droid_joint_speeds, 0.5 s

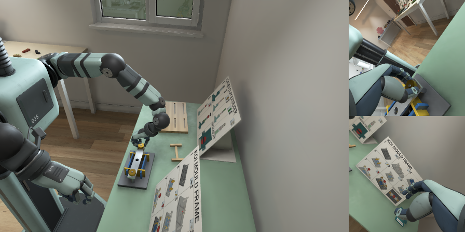R joints 169 68 43 135 75 -5 -28, 405 -299 329, 1 0 -100, 100 -1 1, 34, tips 12 16 104, 20 63 105, 5 63 105, -8 34 55. L joints 108 -13 -9 69 -44 -72 -143, 452 131 83, 0 0 -100, 99 -11 0, 19, tips 19 -24 104, 19 -55 105, 5 -56 105, -9 -36 47. Torso joints 767. Base. Camera 637 -561 792, -5 80 -60, 99 10 6

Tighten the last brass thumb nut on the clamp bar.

[0.00, 0.00, 0.00, 0.00, 0.00, 0.00, 0.00, 0.57, 0.000, 0.000, 0.000, 0.000, 0.000, 0.000, 0.000, 0.000, 0.000, 0.000, 0.000, 0.000, 0.00, 0.00, 0.00, 0.01, 0.00, 0.00, 0.00, 0.70, 0.018, 0.057, 0.022, 0.003, -0.035, 0.010, -0.001, -0.031, 0.011, 0.000, 0.000, 0.000, 0.000, 0.000, 0.000, 0.000]
